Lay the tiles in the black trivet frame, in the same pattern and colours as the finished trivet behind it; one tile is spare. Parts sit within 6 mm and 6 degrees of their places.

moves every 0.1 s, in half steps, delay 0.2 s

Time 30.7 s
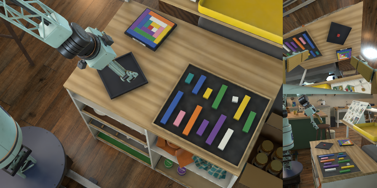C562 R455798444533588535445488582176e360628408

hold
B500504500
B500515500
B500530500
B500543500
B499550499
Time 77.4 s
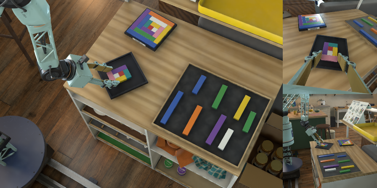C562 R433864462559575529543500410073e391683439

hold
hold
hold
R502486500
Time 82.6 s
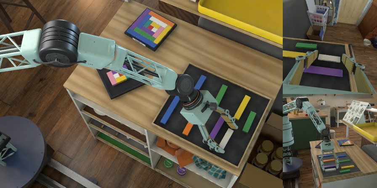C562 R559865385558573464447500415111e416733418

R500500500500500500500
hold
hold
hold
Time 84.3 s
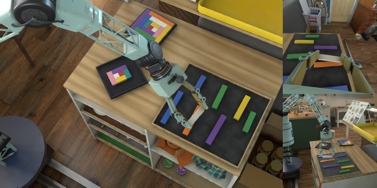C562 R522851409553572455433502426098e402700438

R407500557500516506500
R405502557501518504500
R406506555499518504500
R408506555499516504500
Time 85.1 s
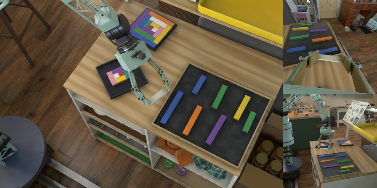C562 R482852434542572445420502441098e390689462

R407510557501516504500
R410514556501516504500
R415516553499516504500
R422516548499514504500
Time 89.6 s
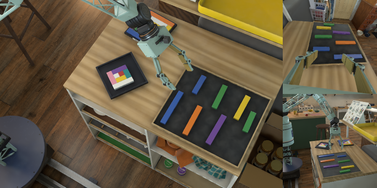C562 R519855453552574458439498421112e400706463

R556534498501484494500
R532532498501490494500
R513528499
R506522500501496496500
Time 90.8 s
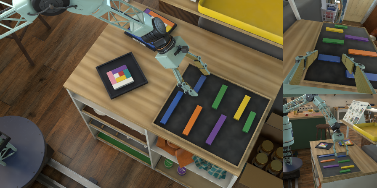C562 R535865451559574467450500413110e406718459

hold
hold
R500496500
R498480500
R491462502500498500500
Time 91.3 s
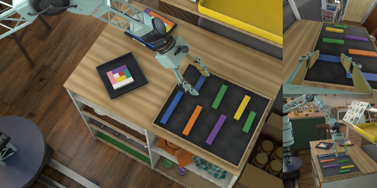C562 R535865451559574467450500413098e406718459

R467448510500488500500
R440446516500478502500
R430460515500476502500
R433480514501478504500
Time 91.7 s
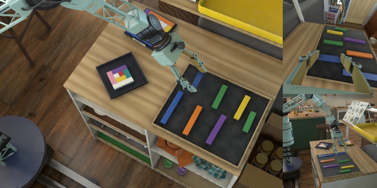C562 R530856453562573470456500410098e403710458

R435490513501478504500
R435492513501478502500
R437496513501478502500
R439500514499478504500
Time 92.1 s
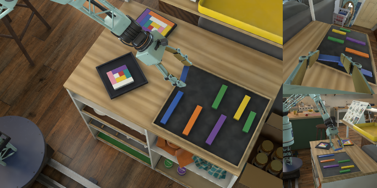C562 R514851457567573484476501403098e394691455

R437500513499478504500
R435500514501478502500
R433502514501476502500
R428504517500474502500
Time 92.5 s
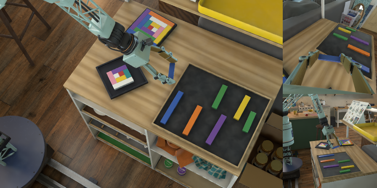C562 R499851460568573495492500400098e390684452

R419508519500470502500
R412510521501468502500
R405512524503464505500
R403516525501464504500
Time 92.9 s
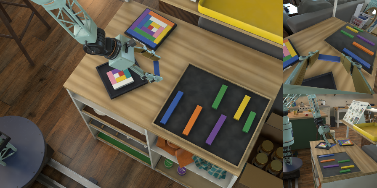C562 R484852464568573506511499401098e387680450

R410520523501464502500
R425522520503468503500
R447518514503478503500
R469512509501486502500
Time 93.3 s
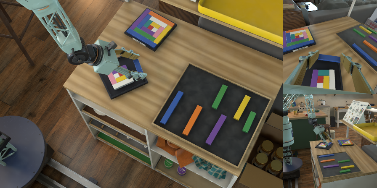C562 R462855469564573525537499407098e387677445

R487506503
R498502500
hold
hold
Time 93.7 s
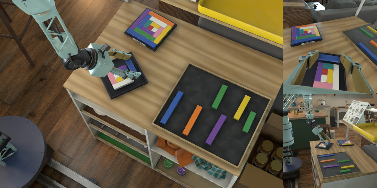C562 R458857471561574529543500410098e387678443

R500516500500498500500
R500530500
R500530500
R498520500
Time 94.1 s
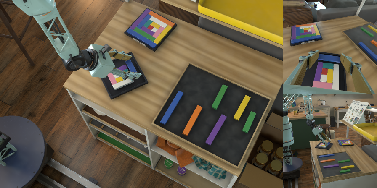C562 R458860471561574529544500410098e389681443

R497516497
R496516499
R496510499
R498506500
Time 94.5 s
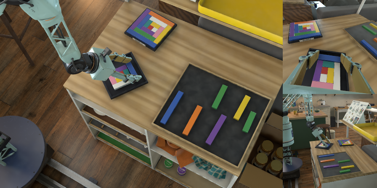C562 R457864470561574530544500410098e392685443

hold
R500502500
R500502500
hold
R500502500500500500510
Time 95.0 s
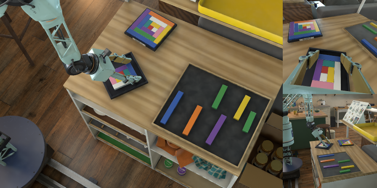C562 R457865470561574530544500410098e393686443

R500502500500500500508
hold
hold
R500498500
R502480499
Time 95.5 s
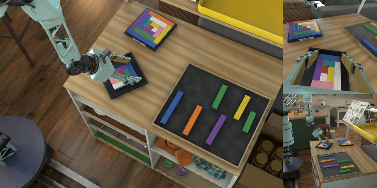C562 R457865470561574530544500410107e393686443

R509462496500502500500
R538454487500510500500
R570456476500518500530
R592466470500524500500
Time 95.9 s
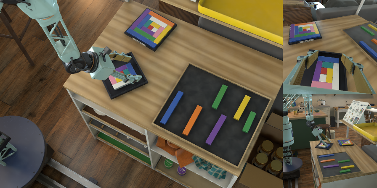C562 R461859469562573528541500409107e389680442

R598474465498526500500
R601486466498528500500
R601490466499530498500
R601494466499530498500
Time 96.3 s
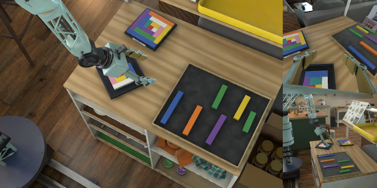C562 R479853463565574518526501404127e388678441

R601496466499528498500
R595498466497528497500
R589502467497526497500
R582502471497524495500
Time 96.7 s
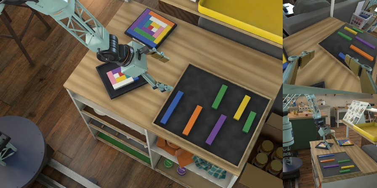C562 R504852454567575503503501400137e392685442

R572504475499522496500
R565504479499520496500
R562506476497518497500
R564508477497518497500
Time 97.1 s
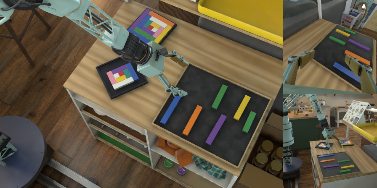C562 R520853448567574492488501401137e397693444

R561508478499518498500
R561508478499518498500
R563510479499518498500
R567512478499518498500
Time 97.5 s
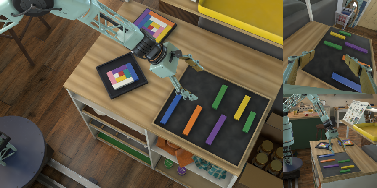C562 R534854443565574483475500403137e402703445

R568516476497518495500
R577522474497520495500
R577532474499522498500
R554536481499516498500
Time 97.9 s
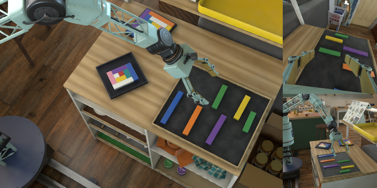C562 R549857438562574474461500408137e409718446

R530532489497510495500
R516526494
R509524496
hold
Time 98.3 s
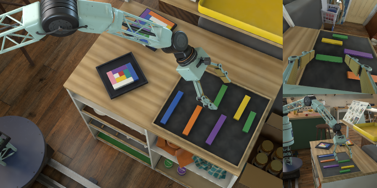C562 R557864435559574468453500412137e413732447

hold
hold
hold
hold
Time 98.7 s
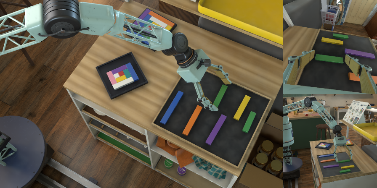C562 R558866435560573468453500412137e414733447

R498502500500500500482
hold
R500500500
hold
hold
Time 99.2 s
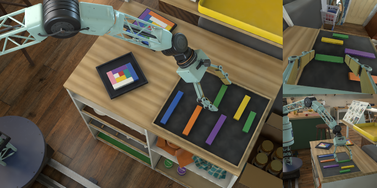C562 R557866435560573468453500412130e414733447

hold
R500500500500500500494
R498486501
R495468503
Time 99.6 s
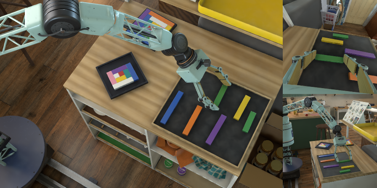C562 R557866435560573468453500412124e413733447

R473454510500504500500
R443452521500508500500
R418460531500512502500
R407472534499516504500
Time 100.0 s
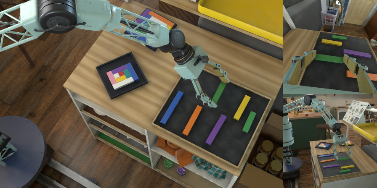C562 R553859437561573468452501412123e412727447

R404484536499520506500
R403486533499520504500
R401490535499518504500
R401492535499518506500
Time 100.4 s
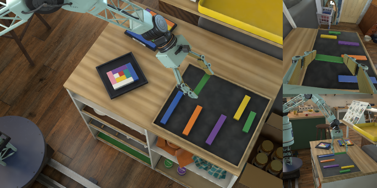C562 R531853446557572461442502418123e402708458

R402496537499518506500
R401500535499520504500
R401500535499520504500
R402502537499518504500
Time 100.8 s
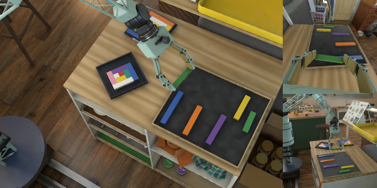C562 R512851453553573456434502425123e396700465

R402502537499518504500
R401504535499518504500
R402508535499518506500
R402506537499518504500
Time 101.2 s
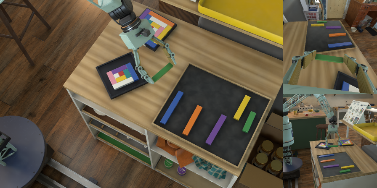C562 R490852461548573450426502433123e389694475

R402508537499520504500
R400510537499518504500
R402512537499518504500
R402512535499518504500
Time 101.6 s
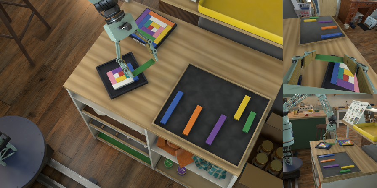C562 R469853469541573445419502442123e382690485

R407516534499518504500
R414516532499516504500
R434514527501512504500
R454510517501510504500
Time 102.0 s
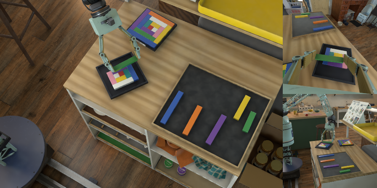C562 R446856477534572440412502452123e373689498

R475508508
hold
hold
hold
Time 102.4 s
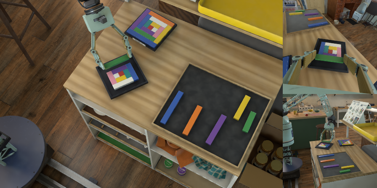C562 R439858480530573439410500456123e371690501

R499514498
R497528497
R498530500
R500520500
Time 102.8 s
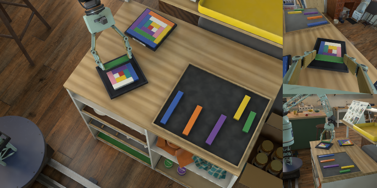C562 R439861479529573439410500457123e373692502

R500514498
R501514496
R500512498
R500508498
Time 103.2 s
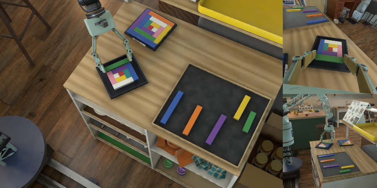C562 R439865479530573439410500456123e374695503

hold
R502502500
hold
hold
R500502500500500500510
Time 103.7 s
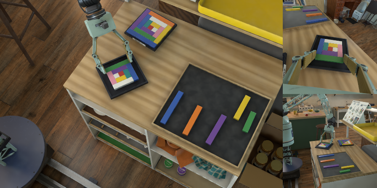C562 R439866479530573439410500456124e375696503

R500502500500500500507
hold
hold
R500496500
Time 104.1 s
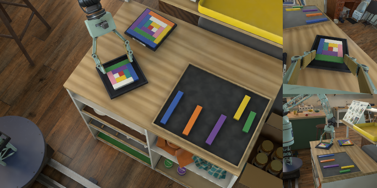C562 R439866479530573439410500456133e375697503

R502480499
R510464494
R539458483500496500500
R571462472500492500505
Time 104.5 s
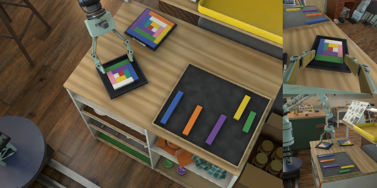C562 R440863479530573439410500456131e374693501

R587470464500490500500
R594478462499490498500
R598486461499488498500
R598490461499486498500
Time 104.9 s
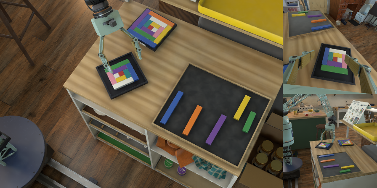C562 R455855472533573440413499451136e379691491

R597490458499486496500
R599492459500486494500
R599494461500486494500
R599498461499484496500
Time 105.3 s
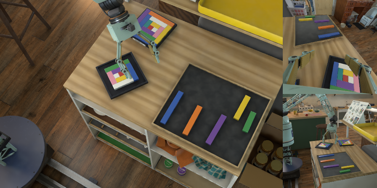C562 R477853463537573443417499444136e386695481

R599500461499484496500
R600498461500486494500
R599498461500486494500
R599502459499486496500
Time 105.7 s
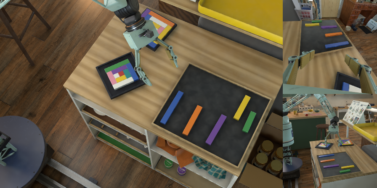C562 R499852455543573446422499437136e394701472

R601502459499484496500
R599504461500484494500
R599504461500484494500
R599506461500486494500
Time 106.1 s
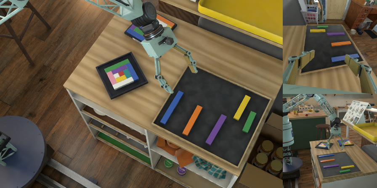C562 R520853446547572450428498430136e401709463

R601508459500486494500
R600508461500484494500
R600510461500484494500
R600512461500484494500
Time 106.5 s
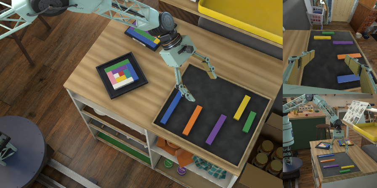C562 R542854437552572454435499424136e409722454

R599516459500486494500
R599518459500486492500
R596522462500486492500
R587526466500486492500
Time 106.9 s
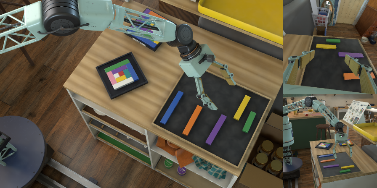C562 R563857428556572458442499419136e415740445

R562528474498488491500
R539528485
R522526495
R509526496499498496500
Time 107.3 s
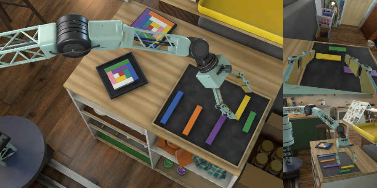C562 R578862422560571463448499415136e419759440

R505514497
hold
hold
R500500502
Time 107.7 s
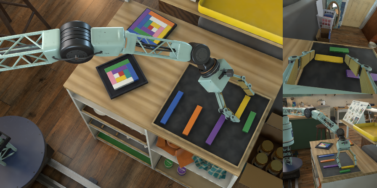C562 R580866421561570463449500414136e420763439

R500500502500500500482
hold
hold
hold
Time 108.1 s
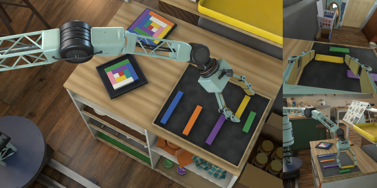C562 R580866421562570463449500414134e420763440

hold
hold
R500498500
R496482499
R489462501500498500500
